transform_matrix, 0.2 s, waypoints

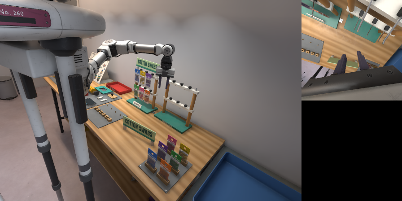R 658 -265 1071, 0 0 -100, 33 -94 0, 33. Base. Camera -168 -572 1404, 81 37 -45, 46 -88 10
matrix: 0.943 0.333 0.004 0.658 0.333 -0.943 0.005 -0.265 0.005 -0.003 -1.000 1.071; gripper: 0.033
base: 0.000 0.000 0.000

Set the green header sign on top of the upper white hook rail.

matrix: 0.787 0.617 0.002 0.605 0.617 -0.787 0.006 -0.262 0.005 -0.004 -1.000 1.028
